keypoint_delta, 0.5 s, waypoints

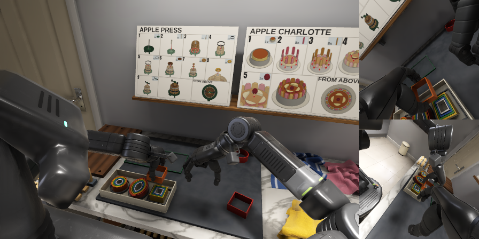R 63 499 511, 0 100 0, -95 0 30, 71, tips 15 4 124, 24 89 125, 7 90 125, -10 41 66, -21 39 59. L -95 545 606, -5 99 9, -29 7 -95, 54, tips 15 -12 125, 24 -81 125, 7 -81 125, -10 -42 56, -22 -42 51. Base. Camera 1505, -1 48 88, 100 2 0

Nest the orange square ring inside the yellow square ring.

R500500500t500500500i500500500m500500500r500500500l500501499 L513515457500498510494502482t501483498i499509499m500508498r500500500l501501501 B500500500
